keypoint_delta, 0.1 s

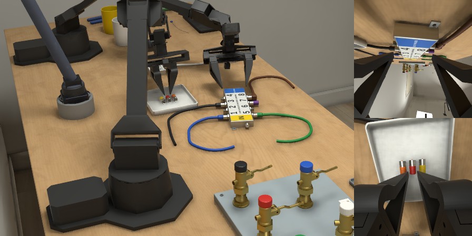R -68 701 1514, 7 98 -20, -96 2 -27, 15. L 122 684 1506, 7 59 -80, 100 0 8, 66. Camera 731, -2 46 89, 100 5 0

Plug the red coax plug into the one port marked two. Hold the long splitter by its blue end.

R500501500500500500500500500 L500502500499500501499500501
